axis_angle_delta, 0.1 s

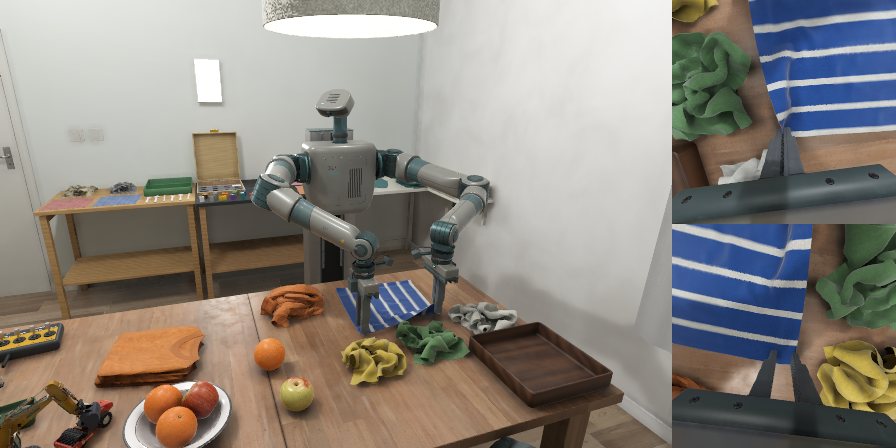R 703 -131 21, 0 0 -100, 100 0 0, 26. L 699 128 32, 0 0 -100, -100 0 0, 2. Base. Camera 1730 -536 712, -91 28 -32, 30 96 0

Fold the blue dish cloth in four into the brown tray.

right position: 0.2 0.0 -0.6; rotation: 0.01 -0.16 -0.99 0.3
left position: 0.0 0.0 0.0; rotation: -0.02 -0.92 0.40 0.1; gripper: 0.0
base: 0.0 0.0 0.0
